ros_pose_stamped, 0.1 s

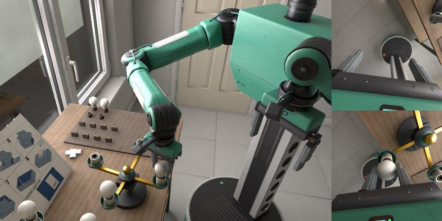R 542 1 198, 0 1 -100, 37 -93 -1, 44. L 411 254 443, 0 0 -100, 0 -100 0, 110. Base. Camera 850 454 840, -45 -66 -60, -84 54 4
right_pose: {position: {x: 0.5423, y: 0.0010, z: 0.1982}, orientation: {x: -0.982, y: -0.186, z: 0.001, w: 0.003}}
right_gripper: {position: 0.0436}
left_pose: {position: {x: 0.4109, y: 0.2540, z: 0.4427}, orientation: {x: 1.000, y: 0.000, z: -0.001, w: 0.000}}
left_gripper: {position: 0.1100}
base: {forward: 0.0000, left: 0.0000, turn_left: 0.000}

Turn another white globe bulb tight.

right_pose: {position: {x: 0.5426, y: 0.0015, z: 0.1976}, orientation: {x: -0.999, y: 0.048, z: 0.003, w: 0.003}}
right_gripper: {position: 0.0396}
left_pose: {position: {x: 0.4111, y: 0.2539, z: 0.4427}, orientation: {x: 1.000, y: 0.000, z: -0.001, w: 0.000}}
base: {forward: -0.0001, left: -0.0001, turn_left: 0.000}
